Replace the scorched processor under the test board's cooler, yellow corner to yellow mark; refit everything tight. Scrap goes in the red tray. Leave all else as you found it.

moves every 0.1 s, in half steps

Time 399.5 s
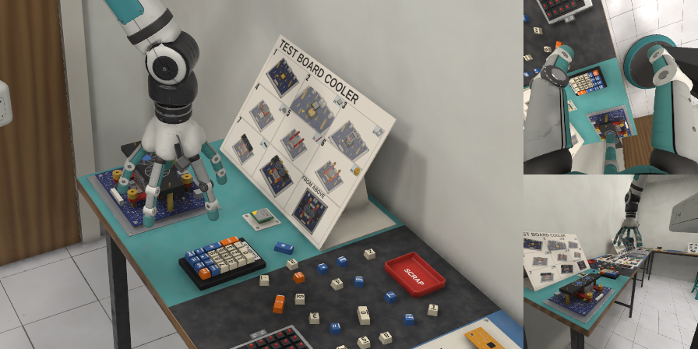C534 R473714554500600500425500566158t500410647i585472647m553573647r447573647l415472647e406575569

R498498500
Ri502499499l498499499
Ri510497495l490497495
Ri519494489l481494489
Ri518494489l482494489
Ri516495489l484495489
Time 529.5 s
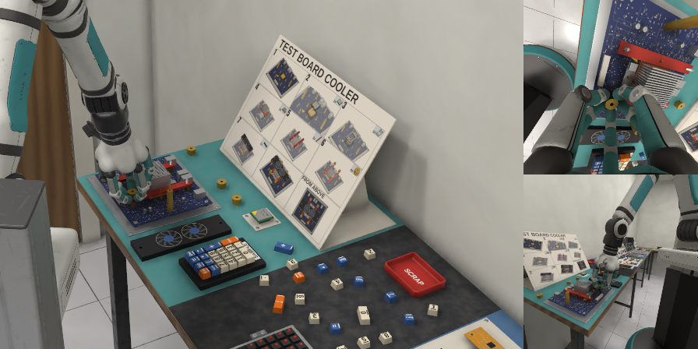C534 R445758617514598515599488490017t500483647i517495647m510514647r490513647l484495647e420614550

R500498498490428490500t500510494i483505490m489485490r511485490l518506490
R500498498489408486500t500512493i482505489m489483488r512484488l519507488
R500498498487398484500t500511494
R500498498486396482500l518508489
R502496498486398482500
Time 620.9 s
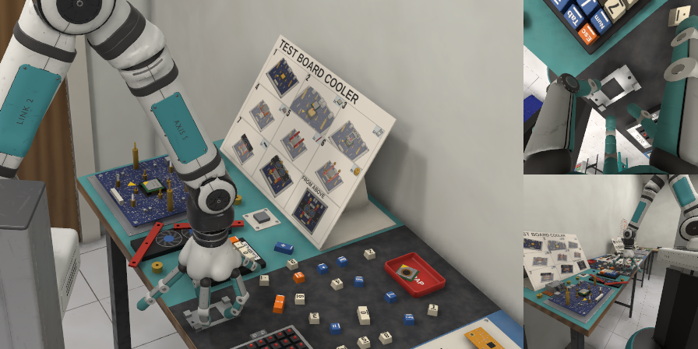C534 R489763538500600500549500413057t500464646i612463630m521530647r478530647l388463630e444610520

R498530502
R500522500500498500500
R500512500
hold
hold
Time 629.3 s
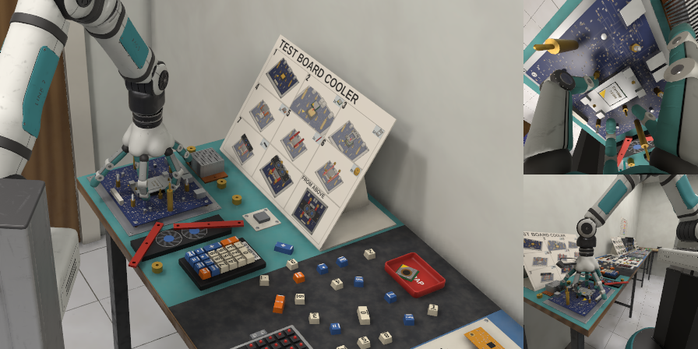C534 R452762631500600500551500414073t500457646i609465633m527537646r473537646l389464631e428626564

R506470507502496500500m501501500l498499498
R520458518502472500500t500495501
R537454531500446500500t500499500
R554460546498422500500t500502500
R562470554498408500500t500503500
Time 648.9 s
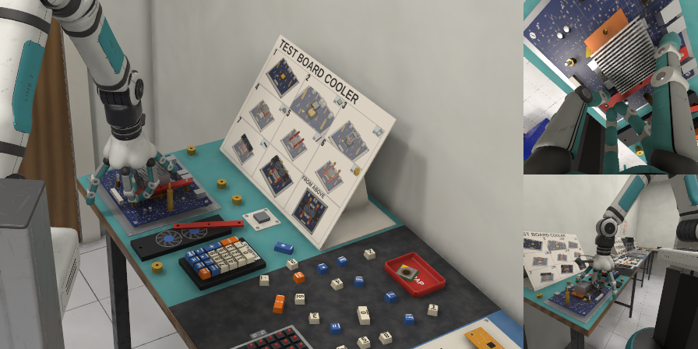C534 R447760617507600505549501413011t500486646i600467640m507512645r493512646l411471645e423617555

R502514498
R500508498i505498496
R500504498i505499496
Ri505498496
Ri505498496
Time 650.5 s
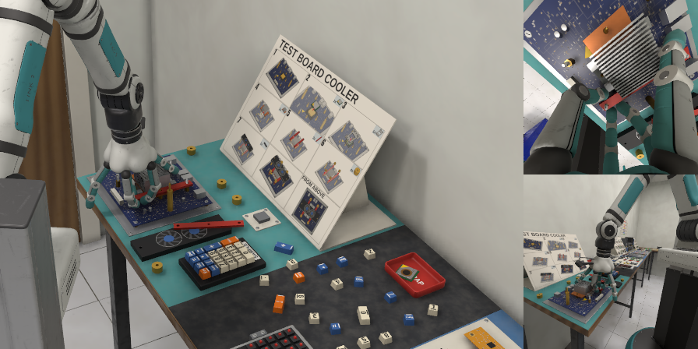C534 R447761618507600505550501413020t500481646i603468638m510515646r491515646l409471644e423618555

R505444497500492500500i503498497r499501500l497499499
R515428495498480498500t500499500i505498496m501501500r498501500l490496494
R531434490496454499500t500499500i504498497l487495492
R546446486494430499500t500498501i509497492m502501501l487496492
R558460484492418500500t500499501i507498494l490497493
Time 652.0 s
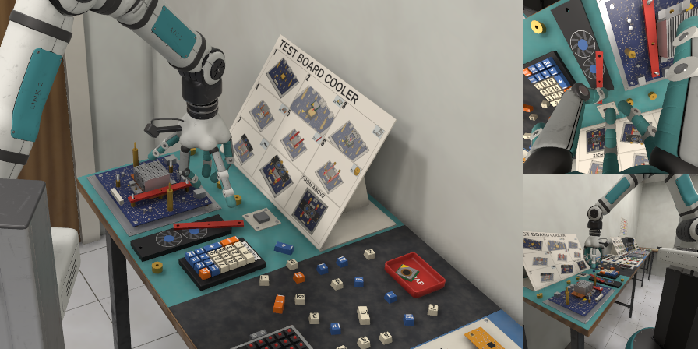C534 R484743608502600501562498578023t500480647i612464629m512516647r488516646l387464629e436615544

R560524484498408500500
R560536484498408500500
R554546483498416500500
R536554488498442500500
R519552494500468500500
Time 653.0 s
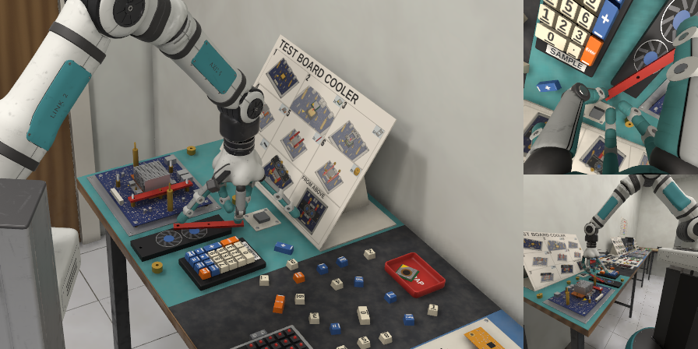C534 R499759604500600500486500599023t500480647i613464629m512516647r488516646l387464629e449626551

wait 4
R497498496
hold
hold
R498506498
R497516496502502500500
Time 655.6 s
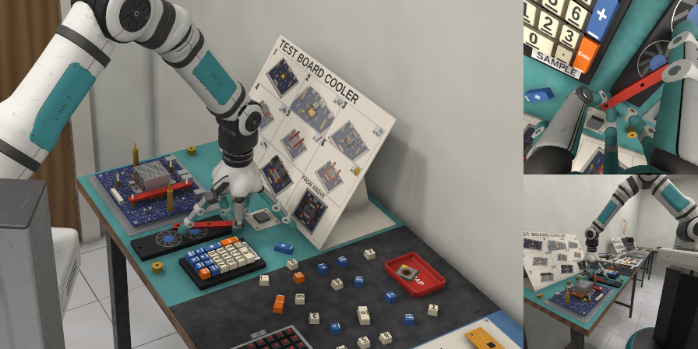C534 R498766604500600501487499599012t500486646i608465633m507512646r493512645l392465633e451628553

Ri494502505l506502505
Ri494502505m492482488l506502505
Ri494502505r508484489l506502504
Ri494502504l506502504
R498496498r508483489l506502504
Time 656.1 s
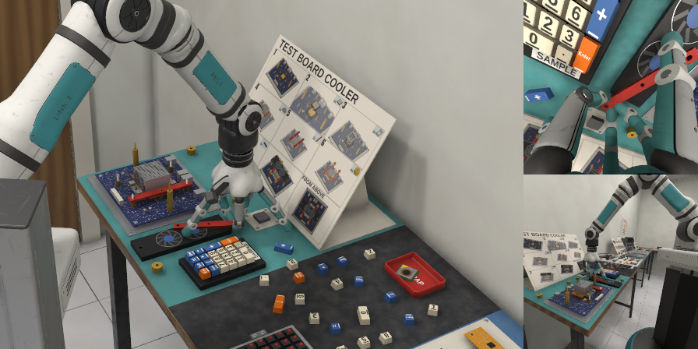C534 R498766604500600501487499599012t500486646i601467639m507512645r493512645l400467639e451628553

R498488498l507502504
R498476498i496501502m493482488l507502504
R498456500i495502503r507483489l506502503
R493440507500498500500i495502503m493481488l505502503
R477430525500494500500i495501502
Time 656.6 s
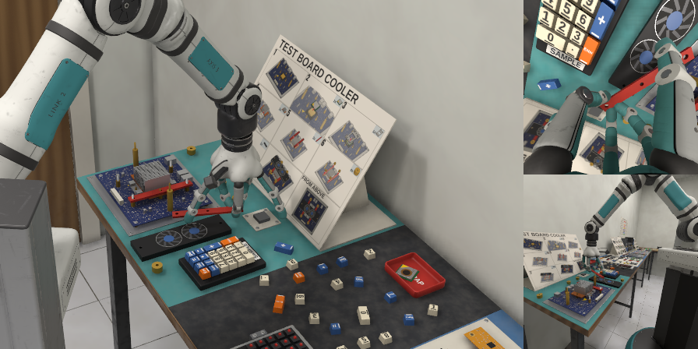C534 R497756605500600501486499599012t500486646i594470643m507512645r493512645l409470644e448624550

R462428543500488500500
R449434558500484500500i497501501m493481488
R442444565500482500500
R439456570500482500500
R437464572500482500500i499500501m494481488r506482489
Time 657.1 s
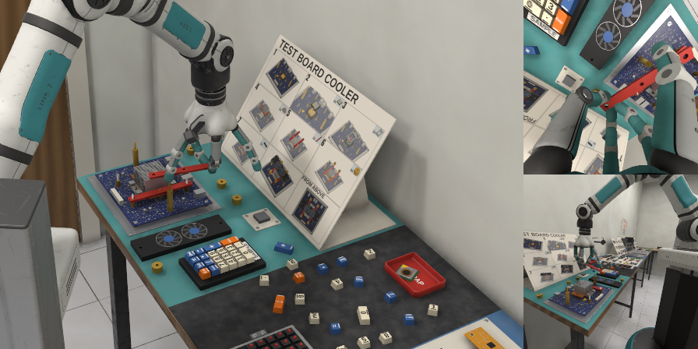C534 R483741622501600501471500596012t500486646i590471644m507512645r493512645l411471645e438620551

R434474575500482502500
R434480577500480502500
R434492577500480502500
R434504575500480500500
R440526567502482500500
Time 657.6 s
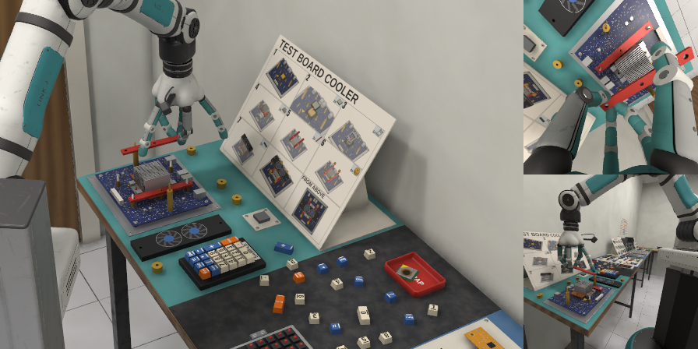C534 R465739643500600500455500589012t500486646i590471645m507512645r493512645l411471645e431624561

R452544555502486502500m495480489r505482489
R472552532500492502500
R488548513
R498534500
R500520498502500500500
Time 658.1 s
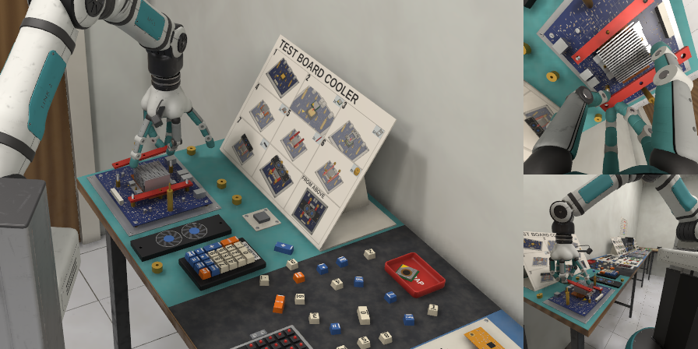C534 R460751649500600500450500587012t500486646i589471645m507511646r492512645l411471645e431632569

R502508498
hold
hold
R500498498m496480488r504482489
Ri507498495
Ri509497495
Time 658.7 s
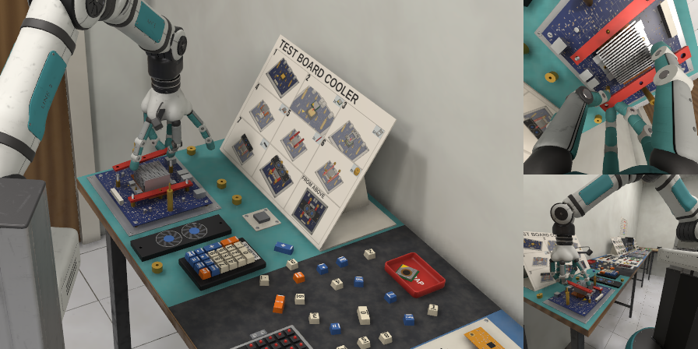C534 R460752649500600501450500587012t500486646i590470645m508511646r492511645l411471645e431632569

Ri511497493
Ri511497493
Ri509497493
Ri509497493
Ri508497493
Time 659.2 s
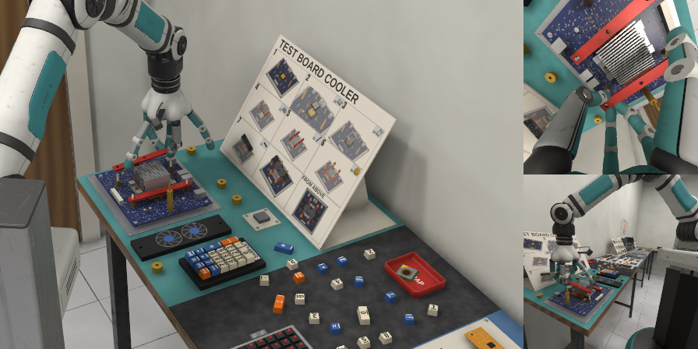C534 R460752649500600501450500587012t500486646i606466634m508511646r492511645l411471645e431632569

hold
hold
hold
R500502498499500504500
R500506498496498509500
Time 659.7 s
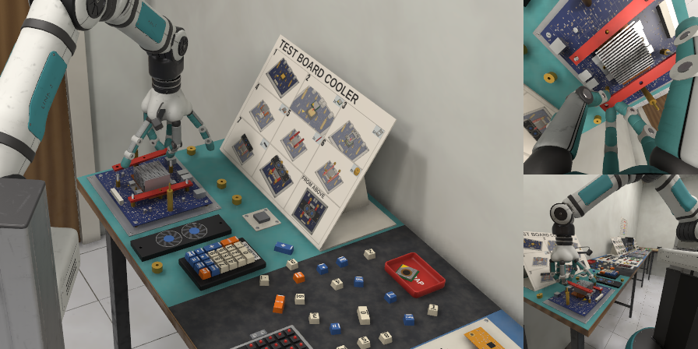C534 R460752649498600500450499587012t500486646i611464630m508511646r492511645l411471645e431633570

R502516500494498509500
R502524498494500509500
R502524498
R500520498
R500518498
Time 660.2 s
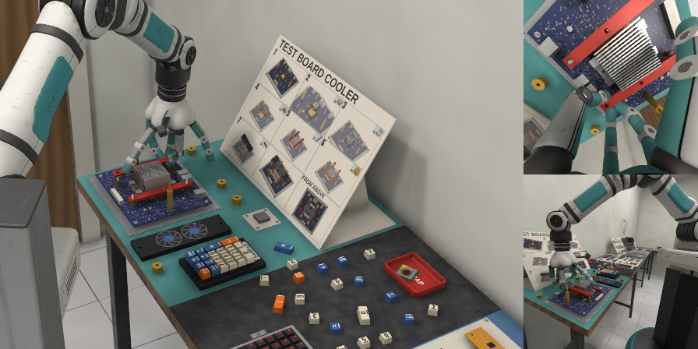C534 R460758649493600496450500586012t500486646i611464629m508511646r492511645l411471645e434638573

R500518498
R500516498
R500514498
R500508498
hold
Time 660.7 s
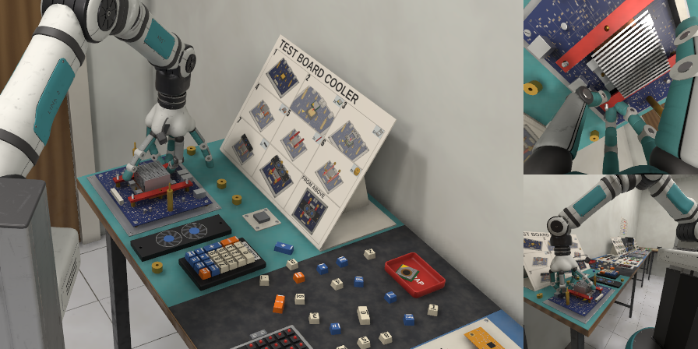C534 R460762649493600496450500586012t500486646i611464629m508511646r492511645l411471645e434640574

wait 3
Rt500518489m496485492r505488493
R500500498500498500500t500506497m499495498r501495498
Rt500499500m501500500r499500500
Rr499500500
Rt500500499m501500499r499501499
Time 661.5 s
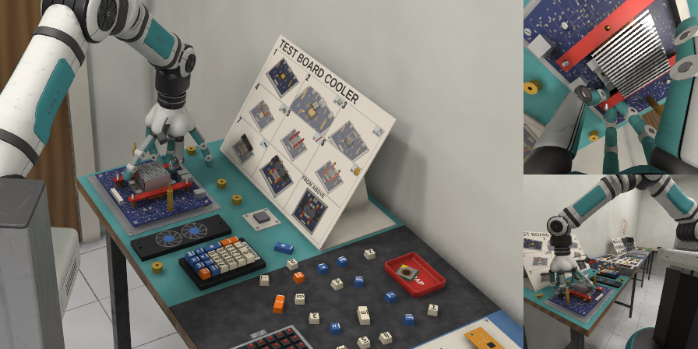C534 R460762650493600496449500586015t500483647i611464629m508512646r492513645l411471645e434640574

R500498498t500500499m501501499
Rt500498500m502502500r498502500
R500494498m502502500
R500482498t500498499
R502468498t500499499m501501500l495498497
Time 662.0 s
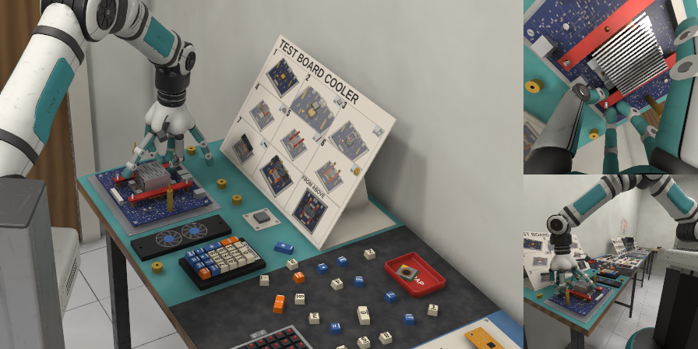C534 R460760650493600496449500586020t500481646i611464629m510515646r490514645l410471645e434640574

R502448498t500499500i501500500m501501501r499501501l487496492
R500436498m501501501l485495491
R500442498500502500500l485495490
R500460498r499501501l488496491
R500480498
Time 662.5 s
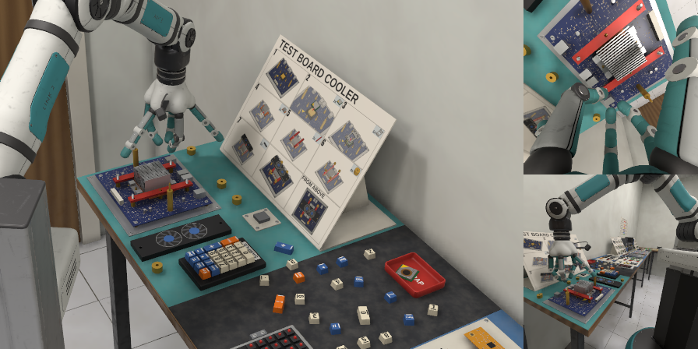C534 R460747649493600496450500586023t500480646i613464629m511516647r489516646l391465632e432633570

R500492498l496498496
Rl498499498
hold
Rm501501500r499501500l498500498
Rt500490504i497501503m507509504r494508504l502501502
Rt500468507i488504509m520527507r480527507l511504508
Rt500450504i479507514m533545503r467544503l519506512
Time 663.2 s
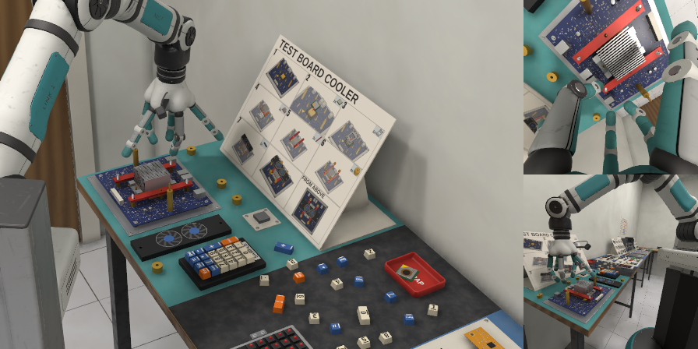C534 R460747649493600496450500586063t500460653i606466635m523532653r477531652l395466636e432633570

Rt500444497i477507514m534547497r466547497l522507513
Rt500461494i484505509m524533493r476534493
Rt500478494
Rt500492497
Rr498502499
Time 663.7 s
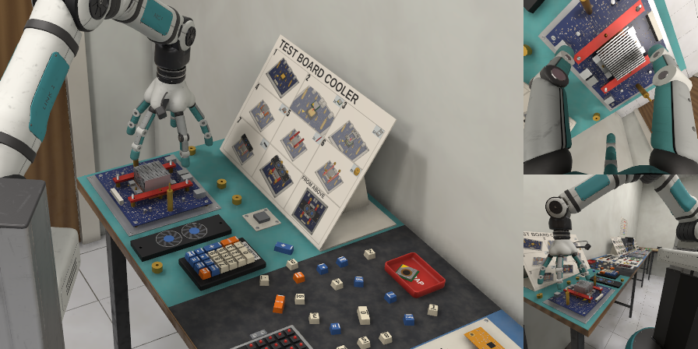C534 R460747649493600496450500586158t500410647i586472646m552572647r448572647l414472647e432633570

Rt500500499
R500494498t500509500i496501500m498497500r502497500l504501500
R499486496t500513500i492503500m496494500r504494500l508502500
R500480490500498500500t500512500i490503500m495492500r506492500l510503500
R501480484500496500500t500508500i490503500m494492500r506492500l510503500
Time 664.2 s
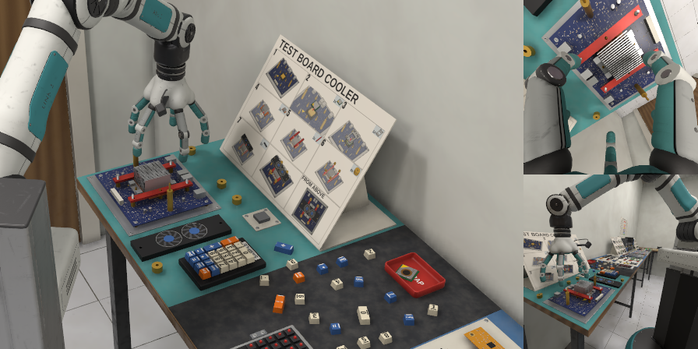C534 R460745648493600496449500586143t500423647i577475647m547565647r453565647l423475647e432632568

R503480473500494500500t500505500i491503500m494492500r506491500l510503500
R502484461502492500500t500504500i490503500m494492500r506491500l510503500
R500488451502488500500t500504500i490503500m494492500r506491500l510503500
R500492441502488500500t500505500i490503500m494492500r506491500l510504500
R501496436502486500500t500506500i490503500m494491500r506491500l510504500
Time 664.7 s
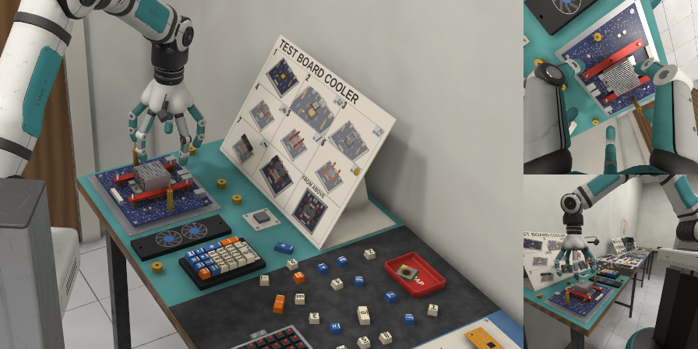C534 R460742636494600497441499581117t500431647i562480647m538553647r462552647l438480647e431624561

R502500432502486498500t500507500i490504500m494491500r507491500l510504500
R500502433500486498500t500508500i490504500m494491500r507491500l510503500
R500504433500484500500t500508500i489504500m493491500r507491500l511503500
R503506434502484500500t500509500i489503500m493491500r507491500l511503500
R502506432502486498500t500508500i489503500m493491500r507491500l511504500
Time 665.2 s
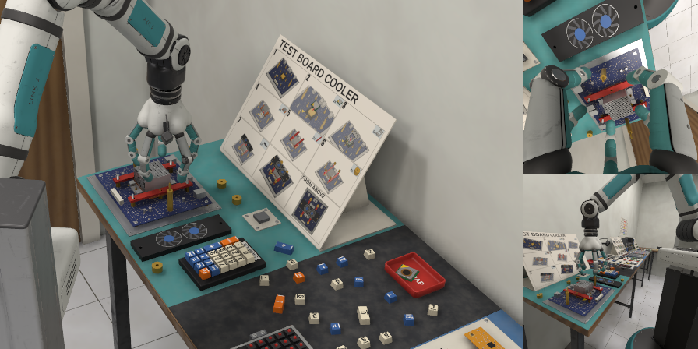C534 R461743621495600498431498573090t500442647i548485647m530541647r471540647l452484647e429616551

R500506433502486498500t500509500i489504500m493491500r507490500l511504500
R500508433500486498500t500510499i488504499m493490499r507490499l512504499
R501510434500486498500t500511499i488504499m493490499r507490499l512504499
R503512434502486500500t500511500i488504500m493490500r507491500l512504500
R503514434502486500500t500511500i489504500m493490500r507490500l511504500
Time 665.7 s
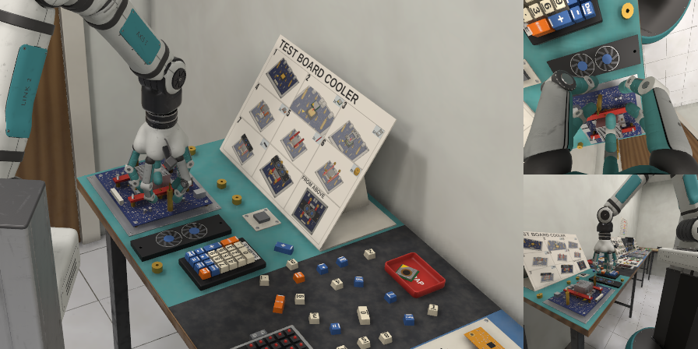C534 R461746601497600499421498562053t500459646i530490647m519526647r482525647l471491647e428611541

R501514434500486498500t500511500i490503500m493491500r506492500l510503500
R501514434500484498500t500511500i495502500m497496500r503496500l505502500
R501514434502484498500t500511501i496501500m497496500r502497500l504501500
R501518434502486498500t500508500i499500499m499499499l501500499
R501520436500486498500t500506496i487504494m492489494r508489494l512504494
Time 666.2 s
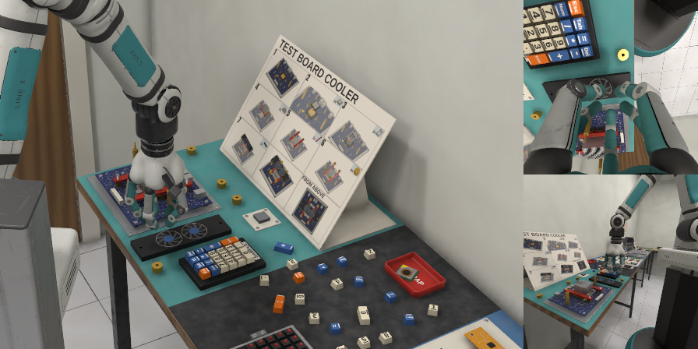C534 R461751584499600500414499551031t500475647i522493646m513518646r487518647l479493646e427608534

R502520440500488500500t500502500i499500500m499499500r501499500l501500500
R503520444502488500500t500502500i499500500m499499500r501498499l501500500
R502522451502490498500t500510496i490503494m494492494r507491494l510503494
R500522459500492498500t500500501i503499501m502503501r498503501l497499501
R500520469500494498500t500499501i501500501m501501501r499502501l499500501
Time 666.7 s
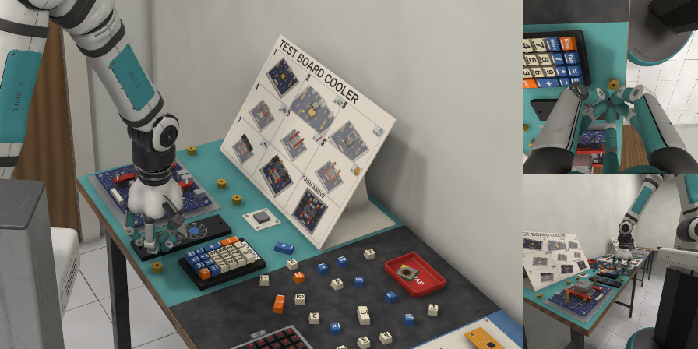C534 R462756573500600501410499543014t500482644i513496642m508511642r493510642l487496642e428607531

R500518480500494500500t500496503i508498504m505507504r494508504l492498504
R499514486i504499502r497504502
R500512492
R501508496500500498500m501501501
hold
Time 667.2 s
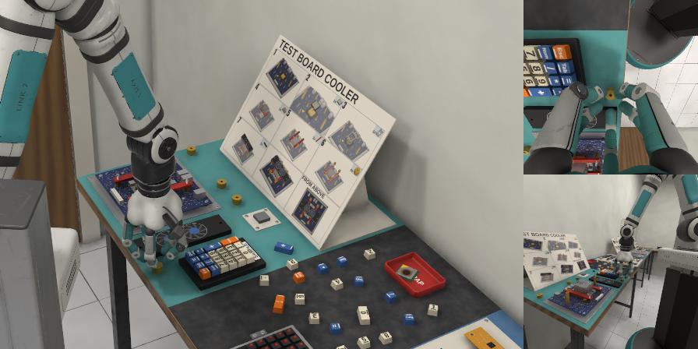C534 R462760569500600500408500540028t500478647i520494646m513518646r488517646l479494646e430608532

R500500498
hold
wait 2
R500506498
R502516498
R502524500
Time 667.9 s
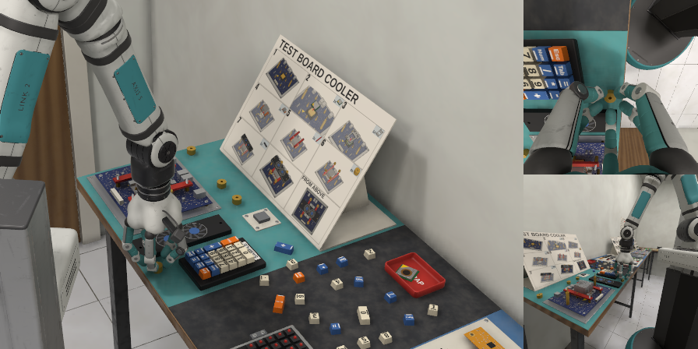C534 R462763569500600500408500540028t500478647i520494646m513518647r487517646l479494646e431609534

R500524500
R500520500
R500512500500498500500
R500506498
hold
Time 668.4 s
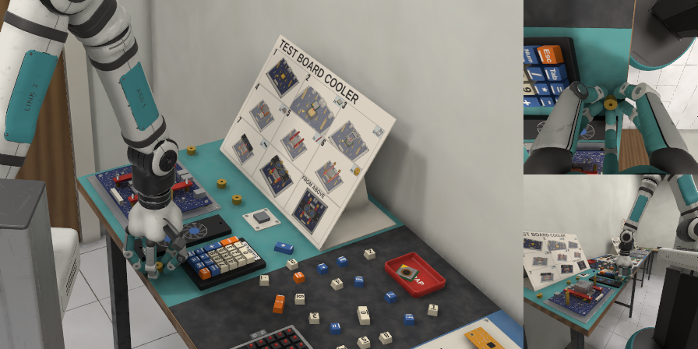C534 R462767569500600500408500539028t500478647i520494646m513518647r487517646l479494646e435611537

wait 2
Rt500504500i497501500m498497500r502498500l503500500
Rt500505500i496501500m497496500r502496500l504501500
Rt500505500i496501500m497496500r503496500
Rt500505500i495501500m497495500r503496500l504501500
Rt500505500i496501500m497495500r503496500l504501500
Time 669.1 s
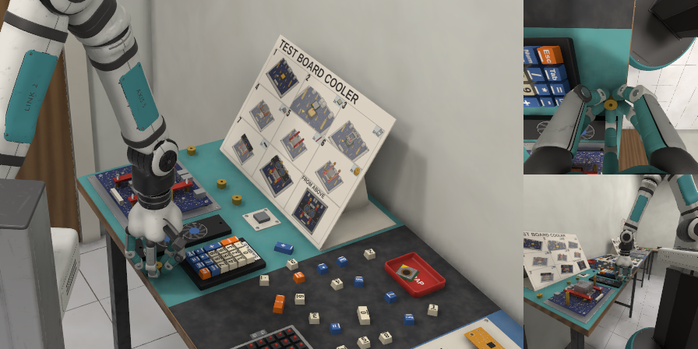C534 R462767569500600500408500539019t500482647i517495647m511514647r489514647l483494646e435611537

Rt500500499i498501500m499499499r500500499l504501500
Rt500504498i496501498m496496497r503496497l503501498
Rt500509495i489504494m492490493r507490493l510503494
Rt500514493i483505489m489485489r511485490l516505490
Rt500514492i482506488m488484488r512484489l517506489
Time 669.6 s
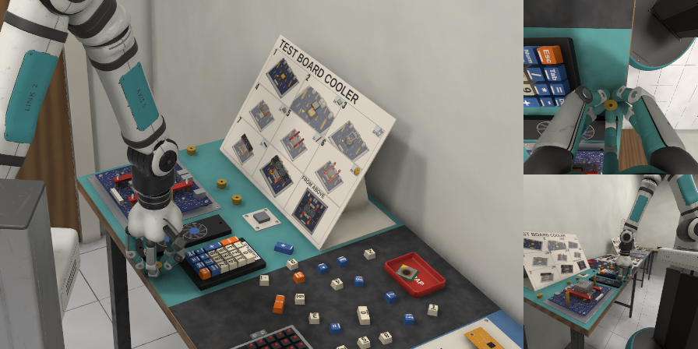C534 R462767569500600500408500539016t500484647i515495647m509513647r490513646l485495646e435611537

Ri483505489l516506490
hold
Ri483504490m489484489
hold
hold
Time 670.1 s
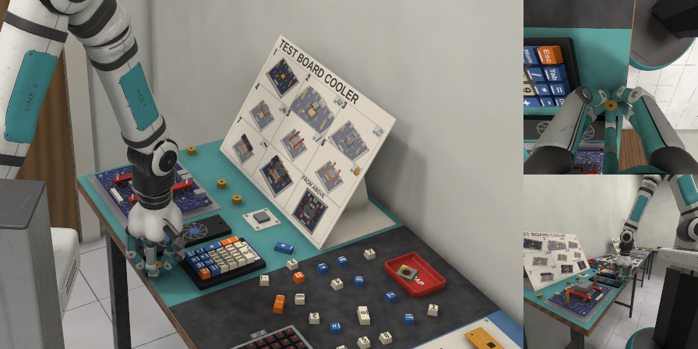C534 R462767569500600500408500539015t500485646i514496646m509512647r490513646l485495646e435611537

R500488500
R498478502
R493464516500494500500
R486456533500486500500
R479452557500478500500
